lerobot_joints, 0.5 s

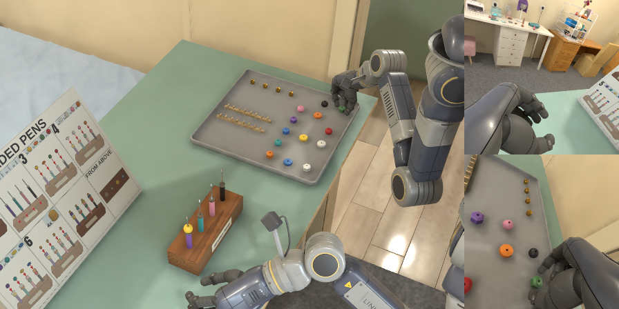R joints 0 4 71 115 9 -81 -21, 253 -521 22, 0 0 -100, 63 -77 0, 14, tips 15 26 125, 15 68 126, 6 43 74, -10 40 66, -21 39 59. L joints 56 11 -71 120 -22 -70 100, 526 191 160, 73 -37 -57, -45 -89 0, 25, tips 15 -27 124, 21 -66 125, 4 -67 125, -12 -67 122, -27 -69 109. Torso joints 627. Base. Camera 393 808 1111, 9 -71 -70, -99 -12 0
{"right_j1.pos": 0.2, "right_j2.pos": 4.2, "right_j3.pos": 71.3, "right_j4.pos": 114.6, "right_j5.pos": 9.0, "right_j6.pos": -81.3, "right_j7.pos": -20.6, "right_grip.pos": 15, "right_thumb_x.pos": 15.2, "right_thumb_y.pos": 26.3, "right_thumb_z.pos": 124.7, "right_index_x.pos": 14.8, "right_index_y.pos": 68.2, "right_index_z.pos": 125.9, "right_middle_x.pos": 6.2, "right_middle_y.pos": 43.2, "right_middle_z.pos": 74.3, "right_ring_x.pos": -10.1, "right_ring_y.pos": 40.1, "right_ring_z.pos": 65.7, "right_little_x.pos": -21.2, "right_little_y.pos": 39.2, "right_little_z.pos": 59.3, "left_j1.pos": 55.9, "left_j2.pos": 11.4, "left_j3.pos": -70.9, "left_j4.pos": 120.4, "left_j5.pos": -22.2, "left_j6.pos": -70.3, "left_j7.pos": 100.0, "left_grip.pos": 26, "left_thumb_x.pos": 15.1, "left_thumb_y.pos": -27.0, "left_thumb_z.pos": 124.3, "left_index_x.pos": 20.9, "left_index_y.pos": -66.4, "left_index_z.pos": 125.3, "left_middle_x.pos": 4.1, "left_middle_y.pos": -66.8, "left_middle_z.pos": 125.2, "left_ring_x.pos": -12.4, "left_ring_y.pos": -67.0, "left_ring_z.pos": 121.7, "left_little_x.pos": -27.4, "left_little_y.pos": -69.1, "left_little_z.pos": 109.2, "t1.pos": 626.8, "forward.pos": 0.0, "left.pos": 0.0, "turn_left.pos": 0.0}

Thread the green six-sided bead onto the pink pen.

{"right_j1.pos": 0.0, "right_j2.pos": 3.7, "right_j3.pos": 71.2, "right_j4.pos": 114.7, "right_j5.pos": 9.4, "right_j6.pos": -81.0, "right_j7.pos": -20.2, "right_grip.pos": 5, "right_thumb_x.pos": 15.2, "right_thumb_y.pos": 31.8, "right_thumb_z.pos": 124.7, "right_index_x.pos": 15.9, "right_index_y.pos": 60.8, "right_index_z.pos": 125.9, "right_middle_x.pos": 6.0, "right_middle_y.pos": 43.3, "right_middle_z.pos": 73.8, "right_ring_x.pos": -10.1, "right_ring_y.pos": 40.1, "right_ring_z.pos": 65.7, "right_little_x.pos": -20.8, "right_little_y.pos": 39.1, "right_little_z.pos": 59.3, "left_j1.pos": 55.9, "left_j2.pos": 11.4, "left_j3.pos": -70.9, "left_j4.pos": 120.4, "left_j5.pos": -22.2, "left_j6.pos": -70.3, "left_j7.pos": 100.0, "left_grip.pos": 26, "left_thumb_x.pos": 15.1, "left_thumb_y.pos": -26.8, "left_thumb_z.pos": 124.3, "left_index_x.pos": 20.9, "left_index_y.pos": -67.0, "left_index_z.pos": 125.5, "left_middle_x.pos": 4.1, "left_middle_y.pos": -66.7, "left_middle_z.pos": 124.8, "left_ring_x.pos": -12.4, "left_ring_y.pos": -67.1, "left_ring_z.pos": 121.7, "left_little_x.pos": -27.3, "left_little_y.pos": -69.1, "left_little_z.pos": 109.2, "t1.pos": 626.8, "forward.pos": -0.1, "left.pos": -0.1, "turn_left.pos": 0.0}
